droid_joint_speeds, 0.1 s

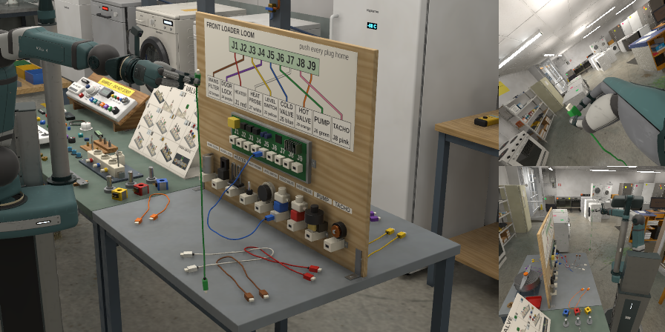R joints -42 4 91 5 81, 520 461 611, 18 96 -24, 98 -17 2, 5, tips 17 33 124, 18 60 126, 6 45 63. Torso joints 668. Base. Camera 2172 93 995, -90 27 -33, 29 96 -1

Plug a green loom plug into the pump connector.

[0.00, 0.00, 0.00, 0.00, 0.00, 1.00, 0.000, 0.000, 0.000, 0.000, 0.000, 0.000, 0.000, 0.000, 0.000, 0.000, 0.000, 0.000, 0.00]
